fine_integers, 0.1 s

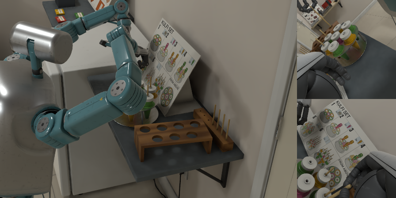R 529 -92 243, 8 2 -100, 94 34 8, 0, tips 18 36 106, 19 53 108, 6 43 69. L 630 246 132, 0 0 -100, 18 98 0, 54, tips 15 -12 124, 22 -81 125, 4 -81 125. Base. Camera -169 -1404 1055, 42 74 -53, 88 -48 3
52876,-9164,24298,17768,25257,978,0,1767,3593,10614,1882,5347,10826,618,4338,6949,62977,24592,13244,-2770,-31256,40,5435,1478,-1192,12431,2164,-8110,12531,352,-8144,12544,0,0,0

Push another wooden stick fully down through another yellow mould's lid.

50946,-7974,23897,17783,25331,925,0,1818,3695,10593,1901,5187,10748,611,4335,6934,62960,24593,13297,-2767,-31265,37,5449,1481,-1144,12433,2161,-8128,12532,356,-8157,12546,9,1,-1
